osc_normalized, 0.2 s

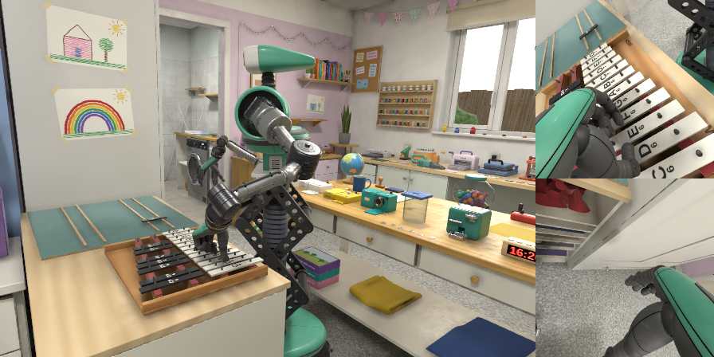R 316 -242 64, -24 -14 -96, 97 1 -24, 96, tips 15 -12 123, 21 106 124, 4 106 125, -13 107 122, -28 104 102. L 93 603 45, -9 -9 -99, -64 77 -1, 15, tips 17 -26 106, 17 -67 108, 7 -44 74, -10 -40 66, -21 -39 60. Base. Camera -96 1436 442, 7 -98 -20, -100 -8 3

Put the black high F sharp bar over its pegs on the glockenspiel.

[0.000, 0.000, 0.000, 0.000, 0.000, 0.000, -1.00, 0.000, 0.000, 0.000, 0.000, 0.000, 0.000, 0.000, 0.000, 0.000, 0.000, 0.000, 0.000, 0.000, 0.000, 0.000, 0.016, -0.014, 0.079, 0.000, 0.000, 0.000, 0.66, -0.001, 0.006, 0.000, 0.001, -0.010, -0.003, 0.000, 0.000, 0.000, 0.000, 0.000, 0.000, 0.000, 0.000, 0.000, 0.000, 0.000, 0.000]
